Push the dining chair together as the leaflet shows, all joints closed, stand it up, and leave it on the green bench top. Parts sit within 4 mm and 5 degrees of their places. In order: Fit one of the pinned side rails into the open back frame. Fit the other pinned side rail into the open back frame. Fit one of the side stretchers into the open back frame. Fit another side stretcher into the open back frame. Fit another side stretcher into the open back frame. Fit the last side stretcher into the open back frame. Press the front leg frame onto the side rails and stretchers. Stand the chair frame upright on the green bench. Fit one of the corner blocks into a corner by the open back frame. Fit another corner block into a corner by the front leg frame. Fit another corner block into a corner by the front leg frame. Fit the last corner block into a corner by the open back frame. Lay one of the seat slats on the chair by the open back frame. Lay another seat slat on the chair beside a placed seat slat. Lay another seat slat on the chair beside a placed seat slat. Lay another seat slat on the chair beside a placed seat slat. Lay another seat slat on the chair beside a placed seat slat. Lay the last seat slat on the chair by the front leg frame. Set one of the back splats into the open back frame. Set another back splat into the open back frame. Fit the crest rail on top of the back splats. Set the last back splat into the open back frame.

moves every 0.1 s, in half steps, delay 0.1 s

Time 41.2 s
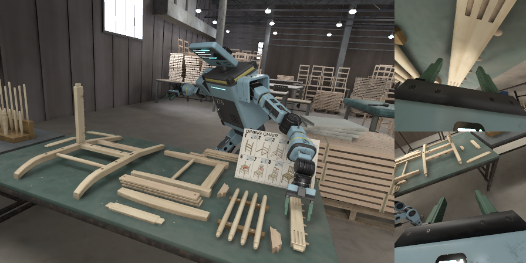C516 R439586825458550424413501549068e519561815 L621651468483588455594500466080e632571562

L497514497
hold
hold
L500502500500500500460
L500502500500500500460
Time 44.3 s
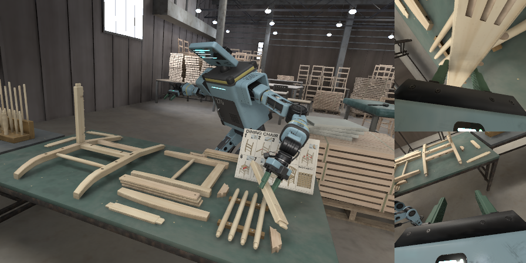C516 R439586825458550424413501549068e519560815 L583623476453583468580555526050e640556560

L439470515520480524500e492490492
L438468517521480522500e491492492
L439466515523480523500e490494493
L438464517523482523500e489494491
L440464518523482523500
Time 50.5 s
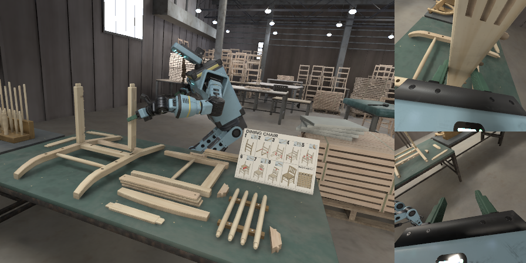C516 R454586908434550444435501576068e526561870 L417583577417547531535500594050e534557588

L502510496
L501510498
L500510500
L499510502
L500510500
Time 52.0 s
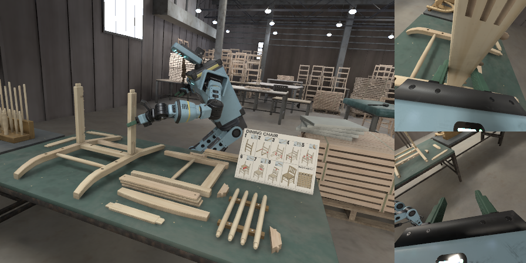C516 R454586908434550444435501576068e526561870 L416591577417547531535500594050e533562590

L501508498
L500506500
hold
hold
L501500498
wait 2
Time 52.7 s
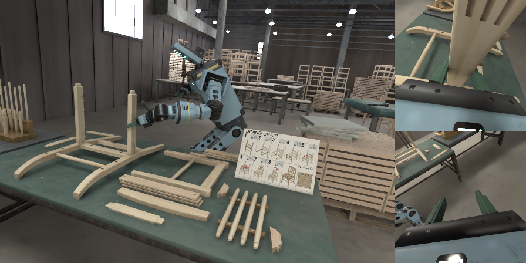C516 R454586908434550444435501576068e526561870 L417592577417547531535500594050e533563590

L500500500
L500498500500500500500
hold
hold
hold
L500500500500500500518
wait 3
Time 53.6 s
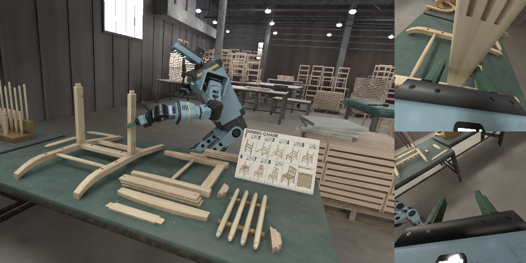C516 R454586908434550444435501576068e526561870 L417591577417547531535500594068e533563590

hold
hold
L503500499
L511498496
L523492492
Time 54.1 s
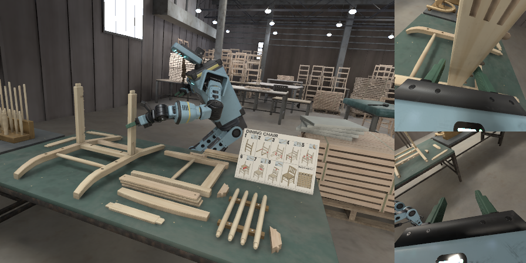C516 R454586908434550444435501576068e526561870 L417591576417547531535500594068e534562590

L539482486
L550474480498500499468
L553470477496504500500
L551472478492508499500
L547476477483516495500
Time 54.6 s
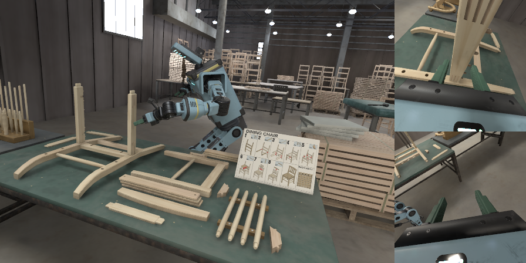C516 R454586908434550444435501576068e526561870 L430585571418548532538503593037e544554588

L544480473476524494500
L543482471473528493500
L539486469473526493500
L537488470472526494500
L536492467472526494500
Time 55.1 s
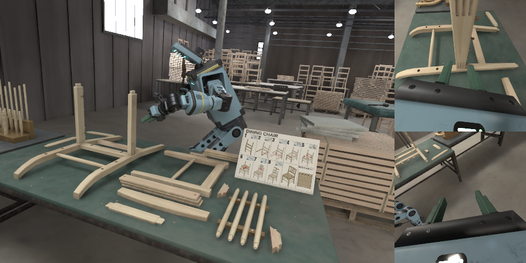C516 R454586908434550444435501576068e526561870 L441581564429561536559521578036e544548587

L535492465471526492500
L531494463471526492500
L529494462472526494500
L530496461472526494500
L530498461470524494500
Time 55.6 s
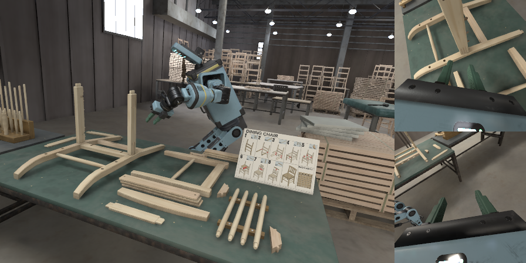C516 R454586908434550444435501576068e526561870 L449579554442574534577535554036e540535585

L529500458470524494500
L527504457470526494500
L525502456470526494500
L525504456470524494500
L524506454470524494500
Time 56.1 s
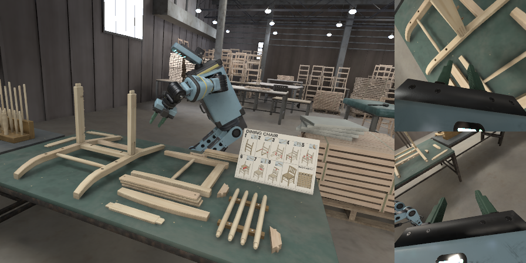C516 R454586908434550444435501576068e526561870 L456579542453585524588542523036e535524585

L522508453470524494500
L522508453470524494500
L522508453470524494500
L522510455470522494500
L522512455467522495500
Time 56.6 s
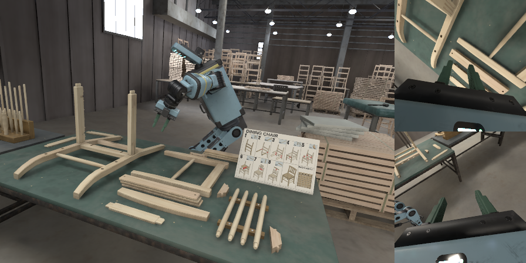C516 R454586908434550444435501576068e526561870 L462582530462592508592539492036e531522586

L522512453467522495500
L522512453468524493500
L522512455469522491500
L519512456470522494500
L519514456470522494500
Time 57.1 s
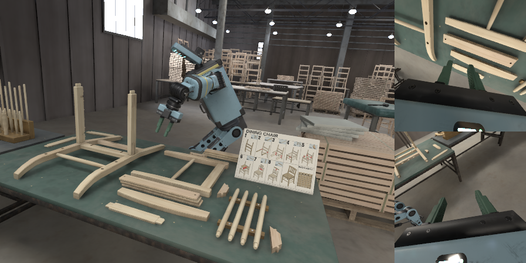C516 R454586908434550444435501576068e526561870 L468585518467594489589527462036e532523585

L521514457471522492500
L522514459471520492500
L521514461470520494500
L519512465472518494500
L519512467475516493500
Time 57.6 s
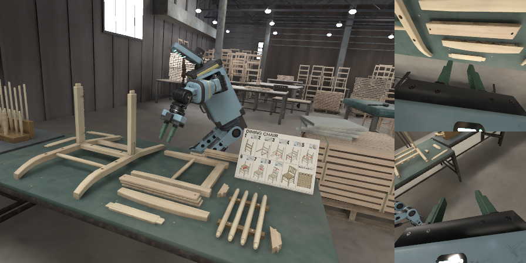C516 R454586908434550444435501576068e526561870 L474588507469590470580508441036e536527585

L517512470479514493500
L512508483
L504502495496502498500
hold
hold
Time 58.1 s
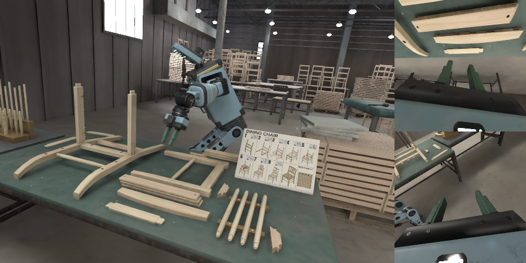C516 R454586908434550444435501576068e526561870 L476590503469588463577500436036e538530585

B501501501
B504505511
B509512527
B514519544
B518526556
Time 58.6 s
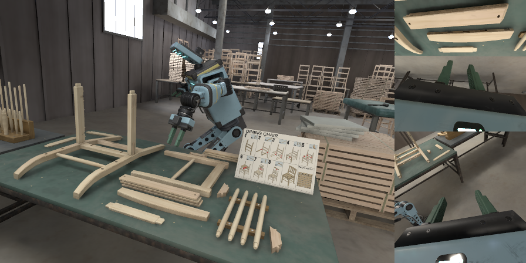C516 R439586896438549439430501571068e514561864 L490589494472588461581500442036e546530580

B520530564
B521531567
B520529563
B517524555
B513518542
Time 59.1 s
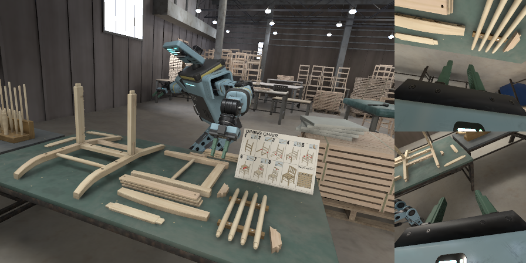C516 R397586850454550426415501553068e477560837 L540590471482588456592500462036e574530568

B508511525
hold
hold
hold
hold
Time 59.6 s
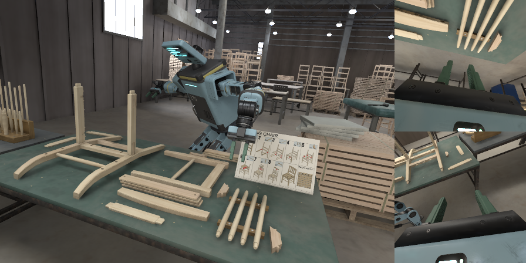C516 R391586842457550425413501550068e472560831 L550590469484588455594500466036e580530566

hold
hold
hold
hold
R500504500 L500506500e502508501
R500514500e495522496 L500516500e502522501
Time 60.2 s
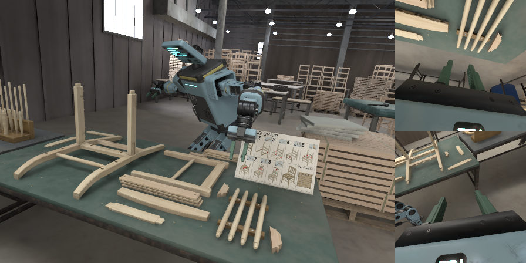C516 R391586841457550425413501550068e472561831 L550590468484588455594500466036e580530566

R500526500e492538492 L500528500e502540501
R500538500e492546492 L500538500e503552499
R500546500e492548492 L500548500501500498500e504560502
R500552500501500498500e492552492 L498554499e504578502
R500550500e494550493 L500552500e504584502
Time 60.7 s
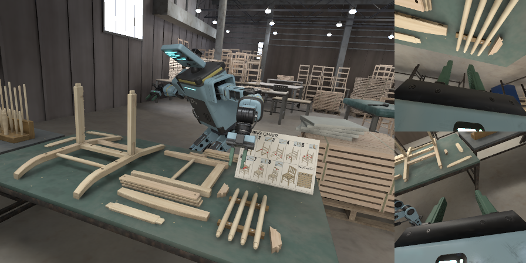C516 R391596841457550424413501550068e470573829 L550600469485588455594499466036e581545567

R500548500e494548493 L496548498e499584502
R500544500e494546493 L498546499e497572501
R500540500e495542496 L500542500e497562501
R500540500e495542496 L500540500e497560501
R500540500e495542496 L500538500e497558501
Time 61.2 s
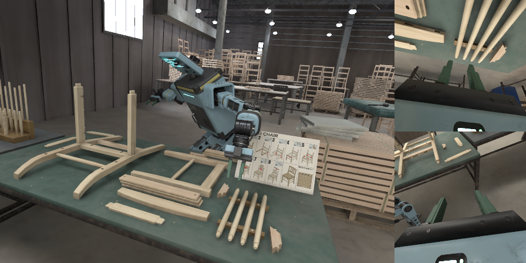C516 R391608841458550425413501550068e468585827 L550612468485588455594499466036e580564567

R500540500e495542496 L500542500e497558501
R500540500e495542496 L500540500e497558501
R500538500e493542495 L500540500e496558500
R500540500e493542495 L498538499e496554500
R500540500e495542496 L500538500e496554500
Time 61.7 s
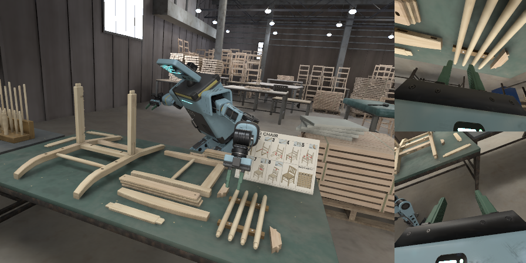C516 R391619841458550425413501550068e467596826 L550623468484588455594499466036e580580567

R500538500e495544496 L500538500e496556500
R498538499e493546495 L500540500e494560499
R498540499e492548494 L500540500e494564499
R500536500e493548495 L500534500499500502500e494564499
R502526501499500502500e493542495 L500526500e494556499
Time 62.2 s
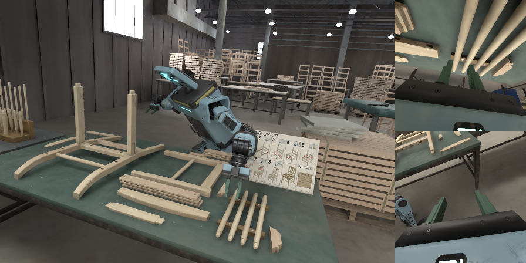C516 R391630841458550425413501550068e465609825 L550634468484588455594499466036e578596567

R500514500e495526496 L500512500e494534499
R500504500 L500502500e496514500
hold
hold
hold
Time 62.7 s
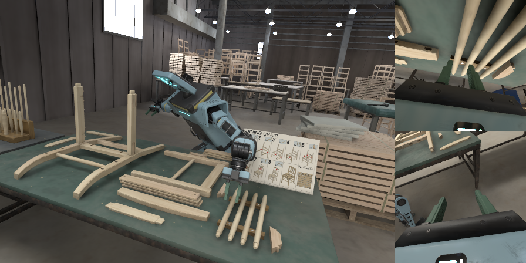C516 R391632841457550424413501550068e464612824 L550636468484588455594500466036e577601567

hold
L493520495
L488538488499502502500
L486546487
L490544489
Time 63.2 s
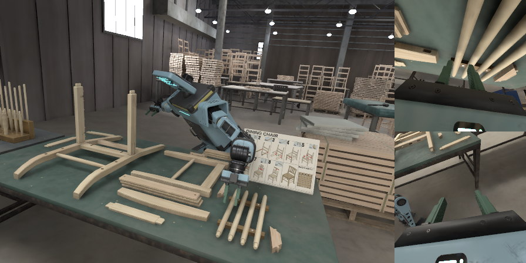C516 R391632841457550425413501550068e464612824 L548641467483588455594500465036e575601566

L492544488
L494542489
L497536492
L498528495
hold
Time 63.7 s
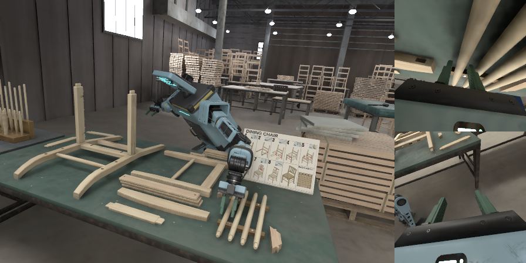C516 R391632841457550425413501550068e464612824 L547651464483588455594500465036e571603565

L498506499
hold
L500500500500500500464
hold
L500500500
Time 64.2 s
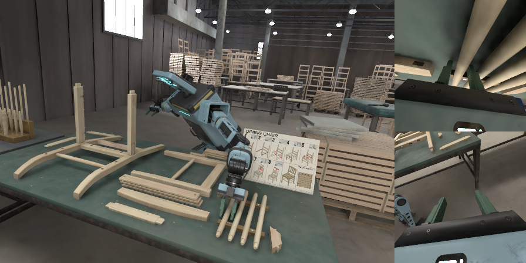C516 R391632841457550425413501550068e464612824 L546653464483587455594500465025e571604565

hold
hold
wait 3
L500480500
L500456500
L500434500
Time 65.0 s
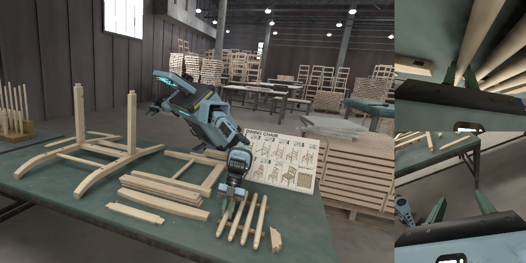C516 R391632841457550425413501550068e464612824 L546650464483587455594500465020e571602565

L500426500
L499434493
L497448488
L493466486503496503500
L490476487504490506500e478476486
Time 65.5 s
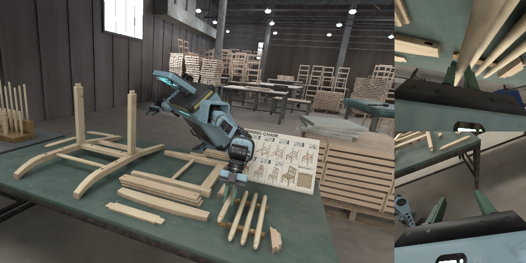C516 R391632841457550425413501550068e464612824 L546634462483588455594501465020e570593562

L485478489506484511500e473486486
L479478493509480515500e465494485
L467476497510476517500
L458472502511472520500
L450470509512472523500
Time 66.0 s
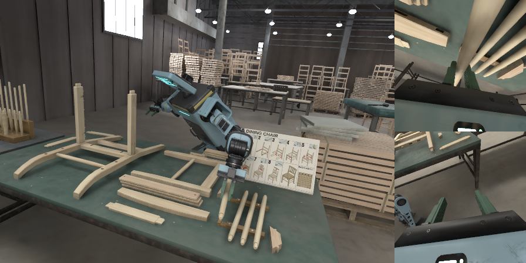C516 R391632841457550425413501550068e464612824 L540628460479588458597515483020e562591559

L445470511514472523500
L438468517514474523500
L432468521514474523500
L429468524514474523500
L423468528516474524500
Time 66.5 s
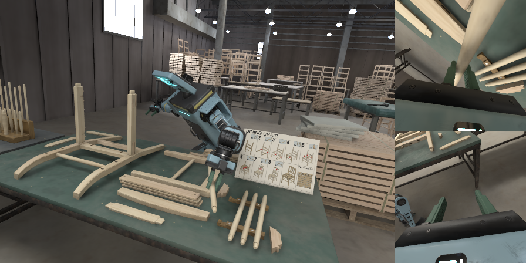C516 R391632841457550425413501550068e464612824 L524620465470588463593536511020e557592557

L419466531516476524500
L416466534516476524500
L413466536516476524500
L407468539516476524500
L406468540516476524500
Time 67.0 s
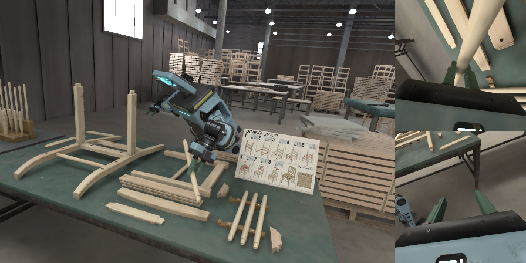C516 R391632841457550425413501550068e464612824 L502611474459585467577551538020e550595557

L404468541516476524500
L403466543517476527500
L402466545517476527500
L402470545518476525500
L400470544518478525500
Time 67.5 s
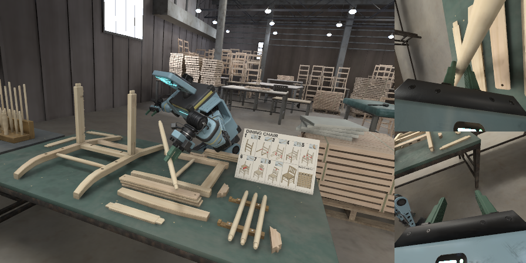C516 R391632841457550425413501550068e464612824 L476602485447579469553559561020e539600557

L402470545518478525500e451510503
L402472545518478525500
L405474544520478524500
L405474544520478524500
L408476543520478524500
